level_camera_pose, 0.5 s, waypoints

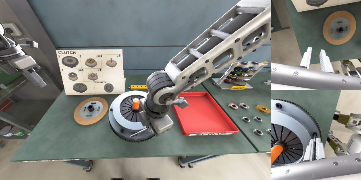R 56 350 145, -1 100 -1, 42 -1 -91, 5. L -419 258 299, 1 100 -1, 94 -1 -34, 24. Base. Head 0 45. Camera 490, 0 71 71, 100 0 0
R514587286499600499542499409005 L395564325501600499594499466024 B500500500 E500500

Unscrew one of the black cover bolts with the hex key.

R515588286499600499561499421000
